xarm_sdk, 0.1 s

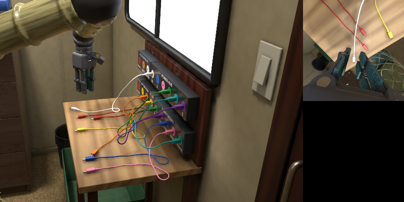R 580 -163 876, 0 4 -100, -97 -26 -1, 26. Camera -18 -1250 1366, 60 69 -41, 76 -65 4
arm.set_servo_cartesian([580.2, -162.8, 875.6, -179.5, 2.0, -75.1])
arm.set_gripper_position(197)

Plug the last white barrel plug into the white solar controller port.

arm.set_servo_cartesian([569.6, -146.7, 830.0, -179.7, 2.6, -62.3])
